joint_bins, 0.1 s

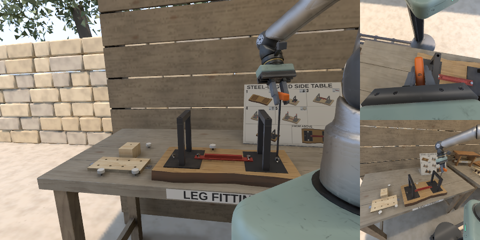R joints 71 46 57 97 -31 90 -158, 391 -237 244, -47 22 -86, 42 91 0, 19. Torso joints 583. Camera -85 379 355, 86 -45 -22, -47 -88 -4

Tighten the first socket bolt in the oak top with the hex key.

126 128 130 130 122 130 118 1 128
